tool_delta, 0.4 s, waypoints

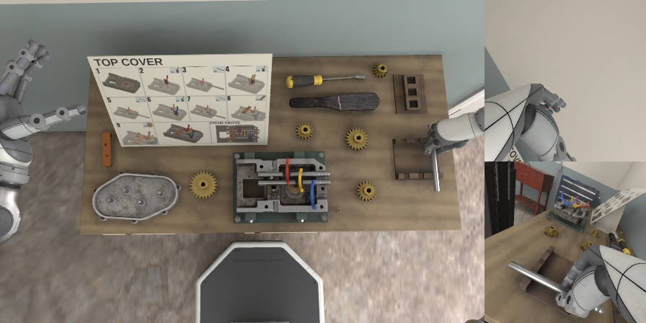R 525 1024 216, 0 98 -21, -100 0 -1, 0, tips 17 40 133, 17 63 134, 7 48 68, -11 46 60. L -296 541 228, 79 -9 60, 60 -3 -80, 104, tips 9 10 133, 25 -112 135, 7 -113 135, -11 -113 131. Base. Camera 1051, -1 98 18, 100 1 0

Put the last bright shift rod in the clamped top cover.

R518518462490495512500t502525489i505476489m500500501r500500500 L500500499 B500500500
